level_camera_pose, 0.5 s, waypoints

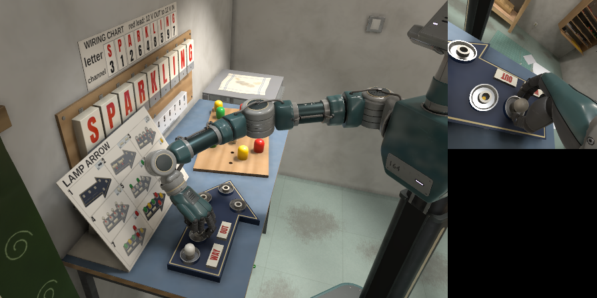R -51 700 653, 0 100 -2, 89 -1 -46, 34, tips 15 22 124, 24 71 125, 6 72 125, -10 40 66, -22 39 60. Base. Camera 758, 2 55 83, 100 -3 0
R487675413500600498589499454034t500500500i500500500m500500500r500500500l500500500 B500500500

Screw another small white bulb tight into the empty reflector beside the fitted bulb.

R487675413499600499595500468035m500500499r500500499l501500499
